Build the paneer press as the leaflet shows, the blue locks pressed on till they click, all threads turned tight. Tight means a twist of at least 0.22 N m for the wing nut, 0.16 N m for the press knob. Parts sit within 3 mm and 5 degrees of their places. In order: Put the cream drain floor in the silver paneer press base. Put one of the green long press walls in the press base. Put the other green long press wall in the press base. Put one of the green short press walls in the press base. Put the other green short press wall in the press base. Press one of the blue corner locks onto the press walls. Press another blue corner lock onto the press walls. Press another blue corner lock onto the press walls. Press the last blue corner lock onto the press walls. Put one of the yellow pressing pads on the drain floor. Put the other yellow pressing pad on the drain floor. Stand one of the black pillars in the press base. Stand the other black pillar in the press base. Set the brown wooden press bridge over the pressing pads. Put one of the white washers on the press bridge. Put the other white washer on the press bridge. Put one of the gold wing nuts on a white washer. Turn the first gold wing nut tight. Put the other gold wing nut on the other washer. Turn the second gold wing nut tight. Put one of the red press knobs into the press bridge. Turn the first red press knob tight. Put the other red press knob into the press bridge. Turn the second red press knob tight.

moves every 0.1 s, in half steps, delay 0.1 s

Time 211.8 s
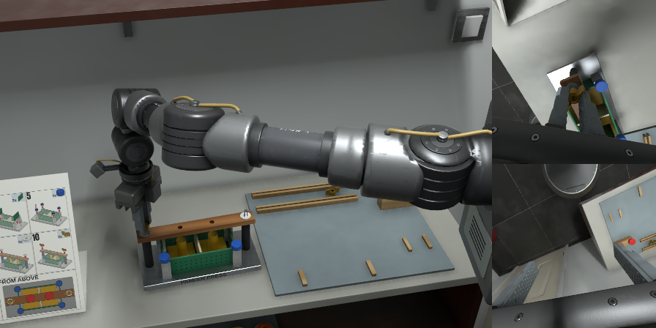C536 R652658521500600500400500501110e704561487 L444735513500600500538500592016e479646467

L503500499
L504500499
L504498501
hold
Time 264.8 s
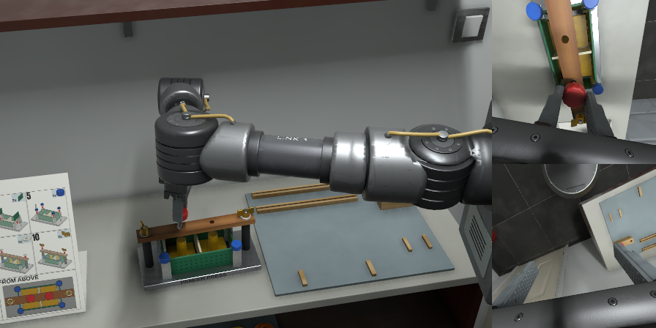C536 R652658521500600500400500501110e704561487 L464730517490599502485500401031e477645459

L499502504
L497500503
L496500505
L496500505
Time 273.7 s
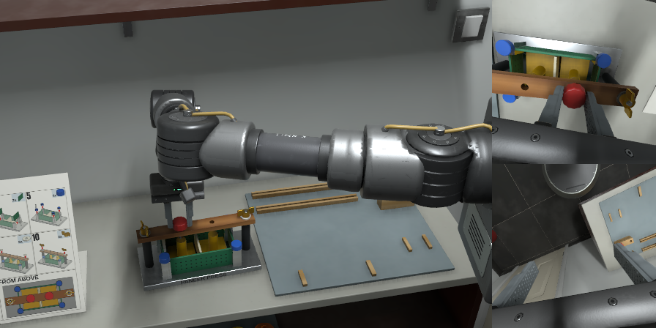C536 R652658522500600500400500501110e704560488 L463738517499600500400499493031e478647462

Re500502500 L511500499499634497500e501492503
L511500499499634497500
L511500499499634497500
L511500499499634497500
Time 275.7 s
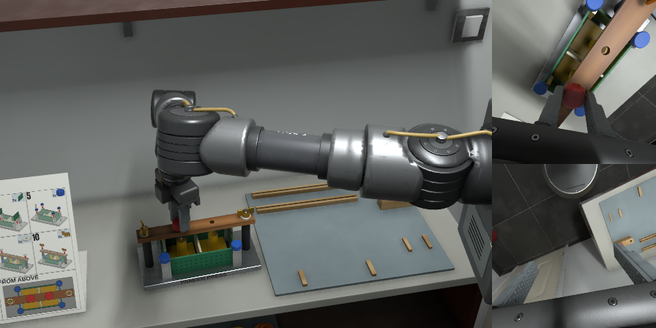C536 R652658522500600500400500501110e705561488 L463738517499600500549500413031e478645463

L509498499501542498500
hold
hold
L509498499499504497510
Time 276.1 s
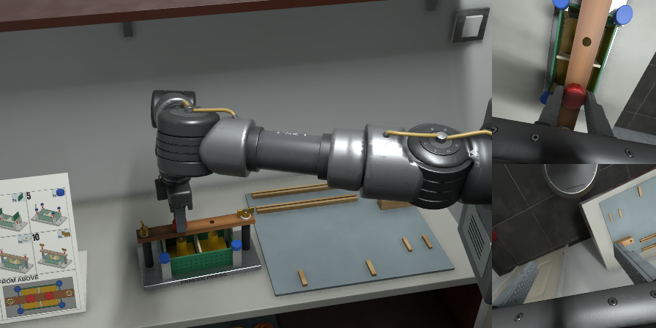C536 R652658522500600500400500501110e705561488 L463738517499600500524500403031e478645463

hold
hold
L506498500
L502500501500492500500
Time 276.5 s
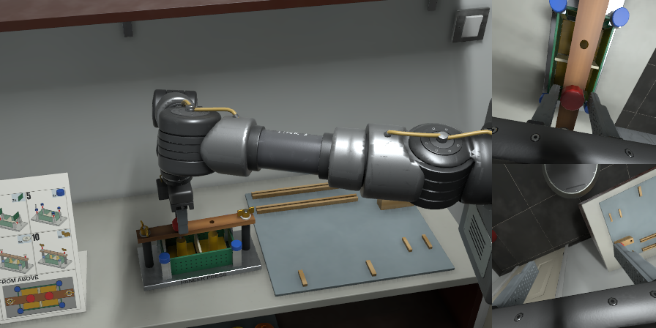C536 R653658522500600500400500501110e705561488 L464738517500600500522500403041e478645463

L497502501500452500500
L494500500500408500500
L496500501500378500500
L498498499500370500500
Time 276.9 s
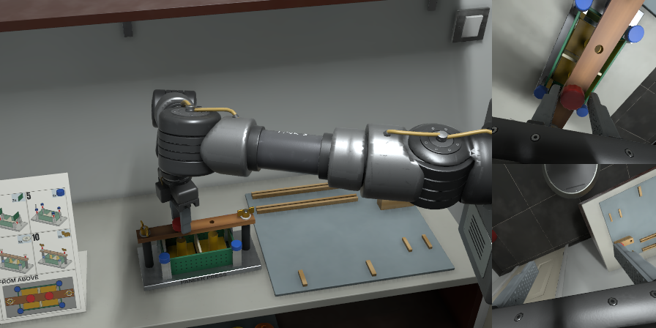C536 R652658522500600500400500501110e705561488 L464738517500600500557500418041e478645463

L502498501502370501500
L500498500502370501500
L500500500500370500500
L500500500500370500500
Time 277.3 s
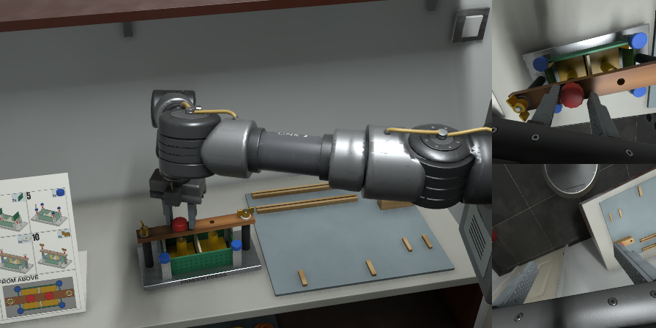C536 R652658522500600500400500501110e705561488 L464738517500600500599500489041e478646463

L500500500500368500500
L501500498500368500500
L501500498500368500500e499496502
L503500499500370500500
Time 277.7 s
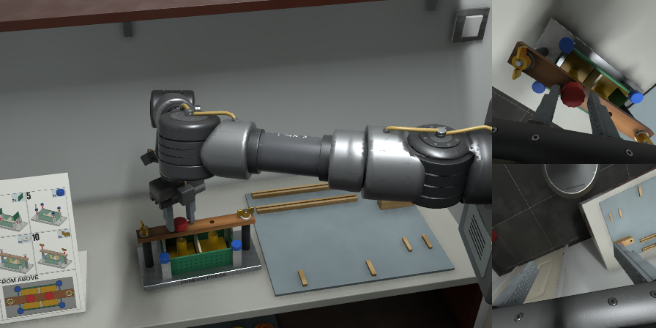C536 R652658522500600500400500501110e705561488 L464738517500600500573500568041e478647463

L502500501500370500500
L500500500500368500500
L500500500500368500500
L500498500500368500500
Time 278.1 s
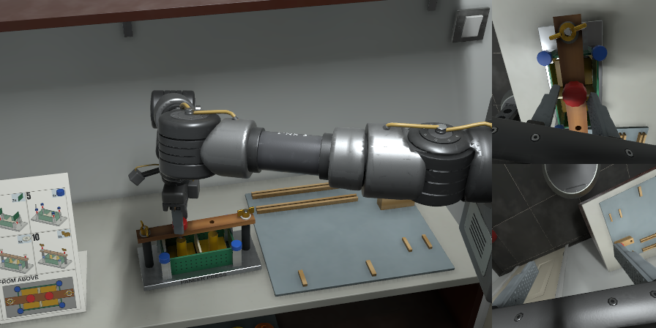C536 R652658522500600500400500501110e704560488 L464738517500600500496500600041e478646463

L500500500500368500500
L500500500500368500500
L502500501500370500500
L500500500500368500500
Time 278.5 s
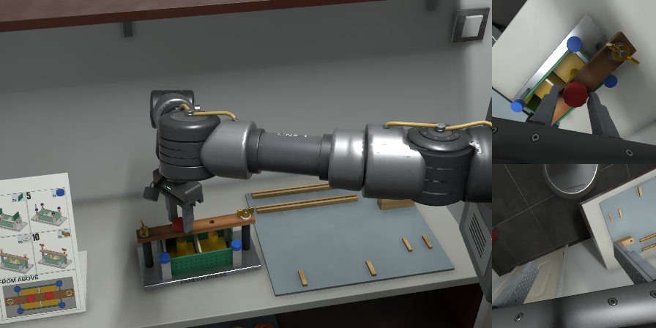C536 R652658521500600500400500501110e704560488 L464738517500600500422500563041e478647463

L500498500500370500500
L500498500500378500460
L502498501500418500500
L501500498500460500500
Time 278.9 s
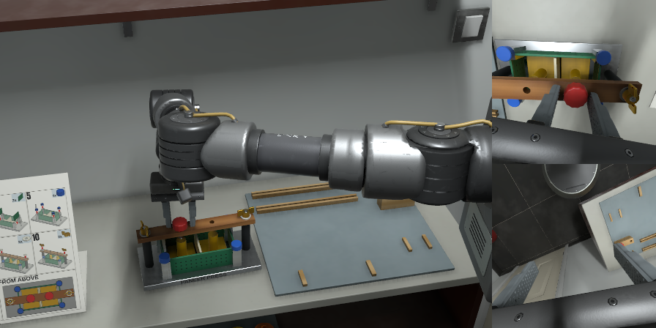C536 R652658522500600500400500501110e704560488 L464738517500600500401500486040e478648463

hold
Re500502500 L504500499501508498500e500492500
L504500499501550498500
L504500499501594498500
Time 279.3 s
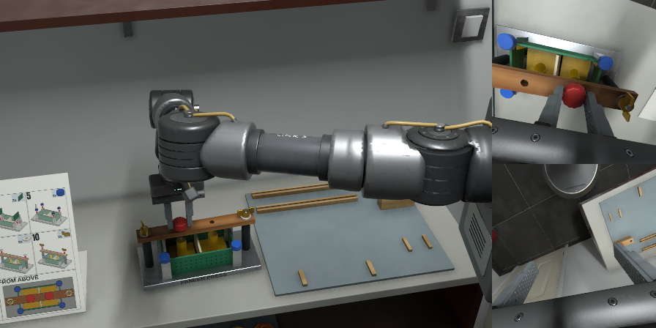C536 R652658522500600500400500501110e704560488 L463738517499600500402499480031e478647463

L504500499501624498500
L504500499501632498500
L506500500500634500500
L506500500500634500500
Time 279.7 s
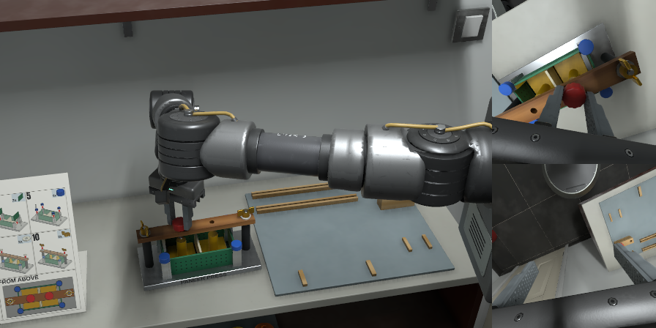C536 R652658522500600500400500501110e704560488 L463738517499600500422499562031e478647463

L506500500498634499500
L506500500498634499500
L506500500498634499500
L506500500498636499500
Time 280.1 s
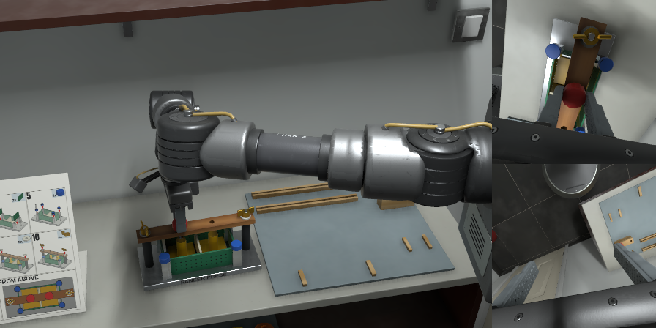C536 R652658521500600500400500501110e704560488 L463738517499600500484500599031e478647463

Re500502500 L506500500498636499500e501492504
L506500500498634499500
L506500500498634499500
L506500500498634499500
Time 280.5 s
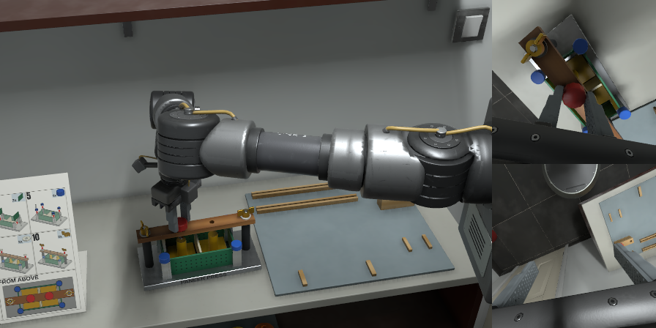C536 R652658521500600500400500501110e705561488 L463738517500600501565500576031e478646463

L504500499498636499500
L504500499497636501500
L504500499497636501500
L504500499499634502500
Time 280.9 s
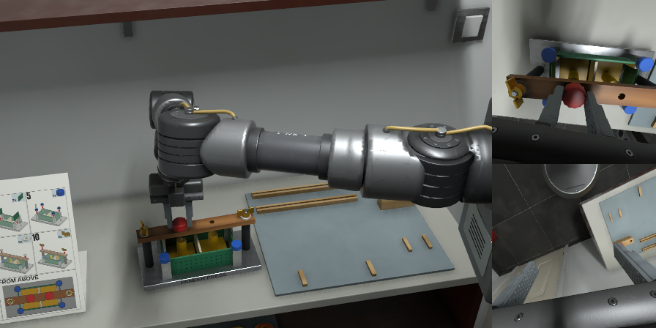C536 R652658522500600500400500501110e705561488 L463738517500600500600500500031e478646463

L504500499500634500500
L504500499500634500500
L504500499500634500500
L504500499500628500500e498494499
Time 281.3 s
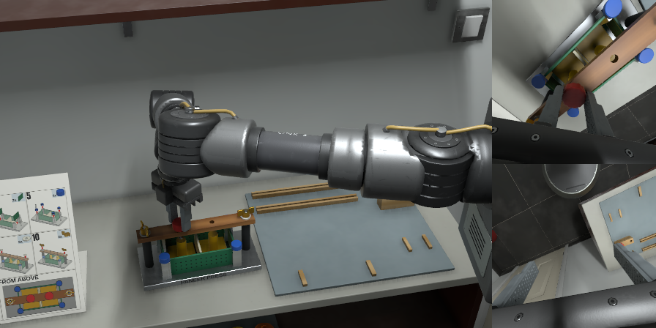C536 R652658522500600500400500501110e705561488 L463738517500600500566500425031e478646463

L504500499500588500500
L504500499500542500500
hold
hold
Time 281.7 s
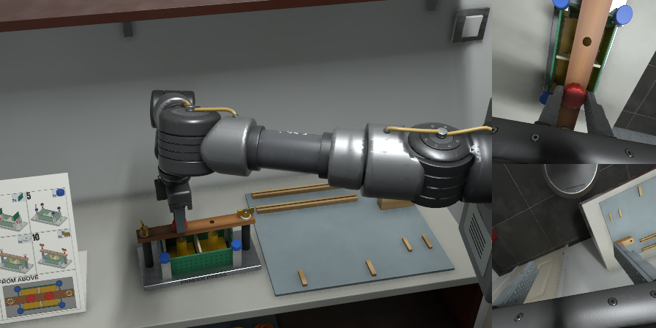C536 R652658522500600500400500501110e705560488 L463738517500600500523500403031e478645464

hold
L504500499500502500510
hold
hold
hold
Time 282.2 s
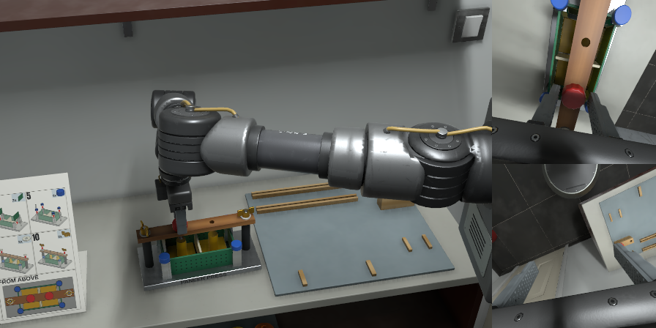C536 R652658522500600500400500501110e705560488 L463738517500600500523500403041e478645464

L500500500500476500500
L498500499500430500500
L497500501500390500500
L500498500502372501500
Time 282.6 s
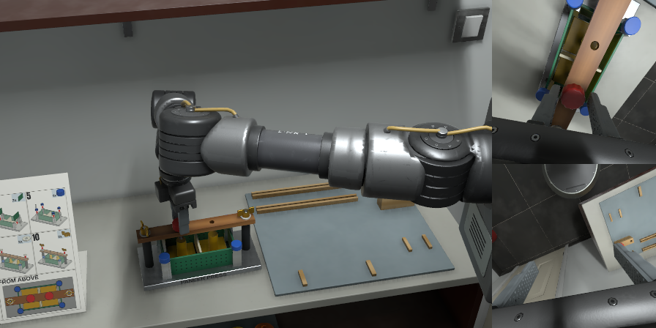C536 R652658522500600500400500501110e705560488 L463738517500600500548500412041e478646464

L500498500502370501500
L501498498500370500500
L500500500500368500500
L502500501500368500500
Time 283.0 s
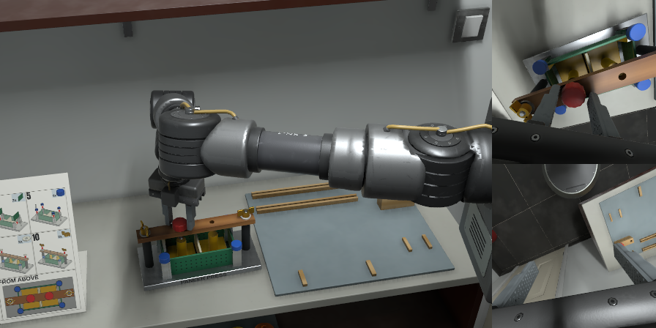C536 R652658521500600500400500501110e705560488 L463738517500600500598500478041e478646463

L500500500500368500500e498496499
L500500500500368500500
L500500500500370500500
L502500501500370500500
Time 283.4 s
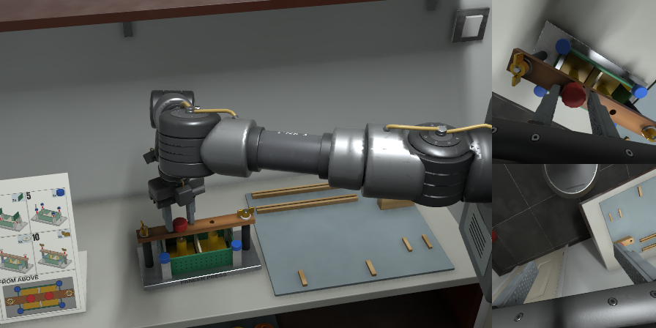C536 R652658522500600500400500501110e705560488 L463738517500600500580500560041e478646463

L500500500500368500500
L500498500500368500500
L501500498500368500500
L501500498500370500500
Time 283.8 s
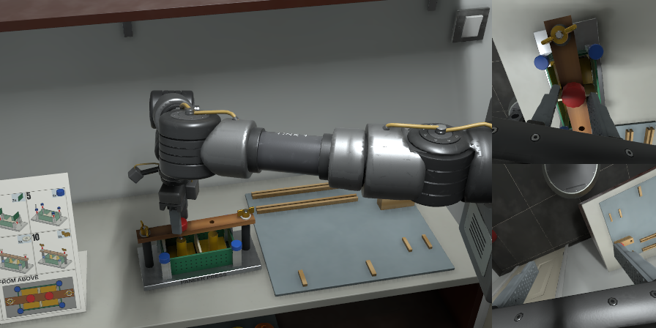C536 R652658522500600500400500501110e705560488 L463738517500600500496500600041e478647463

L500500500500370500500
L500498500500368500500
L502498501500370500500
Re500502500 L500500500500370500500e500494500
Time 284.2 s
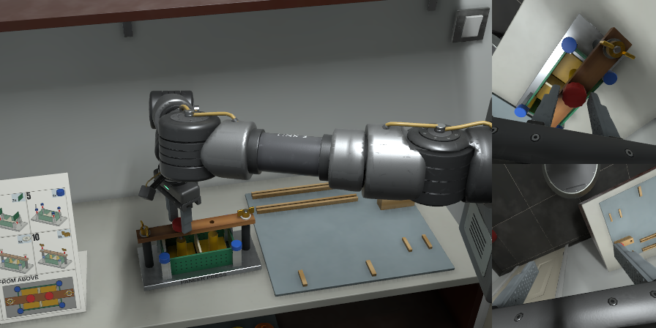C536 R652658522500600500400500501110e705560488 L463738517500600500429500571041e478647463

L500500500500368500500
L500498500500368500500
L503500499500394500460
L501500498500440500500
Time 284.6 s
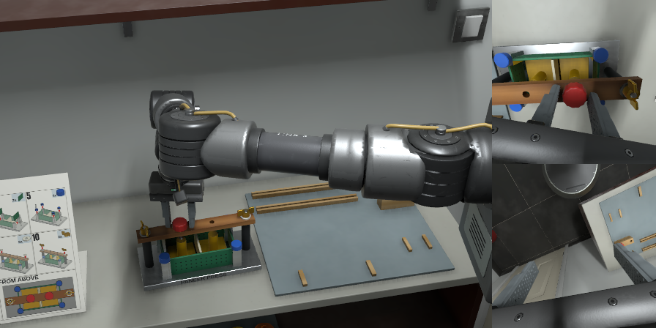C536 R652658522500600500400500501110e705561488 L463738517500600500400500493041e478647463

hold
hold
hold
hold
L502498501500526500500
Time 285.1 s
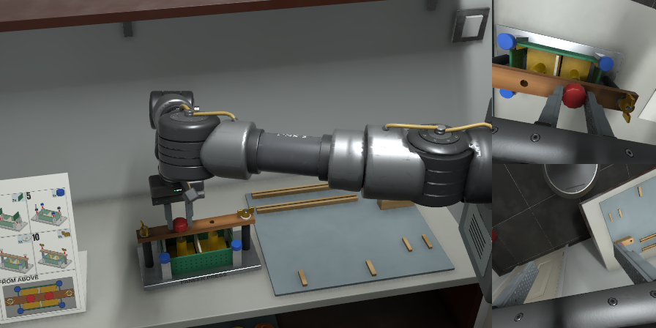C536 R652658522500600500400500501110e705561488 L463738517500600500403500477031e478647463

L502498501500572500500
L502498501500610500500
L502500501500628500500
L502500501500630500500
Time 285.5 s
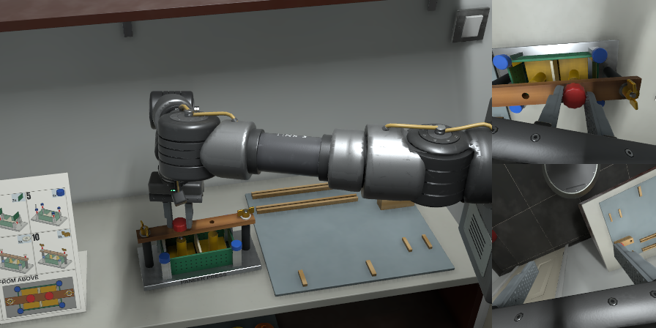C536 R652658522500600500400500501110e705561488 L463738517500600500401500515031e478647463

L502500501500632500500
L504498501500632500500
L504498501500632500500
Re500502500 L504498501500632500500e501492503
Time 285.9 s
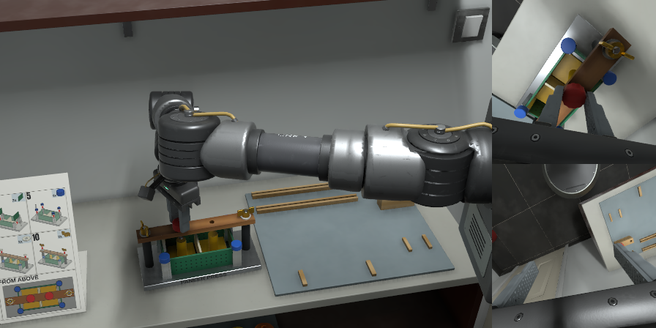C536 R652658521500600500400500501110e705561488 L463738517500600500446500584031e478647463

L504498499500632500500
L504498499500634500500
L504498499500632500500
L504498499500630500500
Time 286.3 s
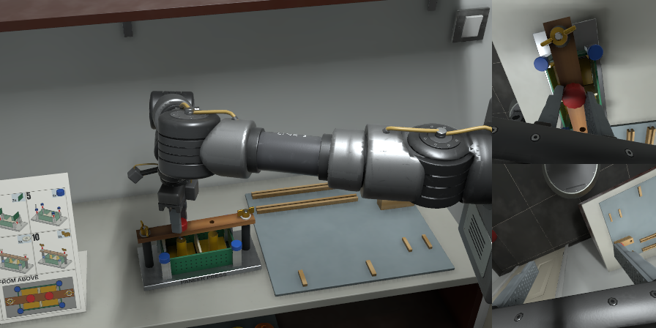C536 R652658522500600500400500501110e705561488 L463738517500600500530500596031e478646463

L504498499500630500500
L504498499500632500500
L503498499500632500500
L503498499500634500500
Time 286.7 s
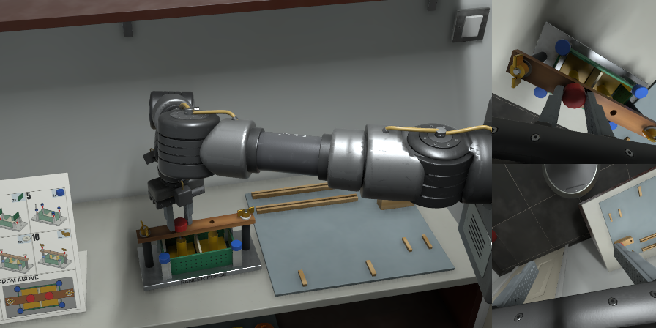C536 R652658522500600500400500501110e705561488 L463738517500600500595500531031e478646463

L503498499500632500500
Re500502500 L503498499500632500500e501492503
L503498499500632500500
L503498499500604500500
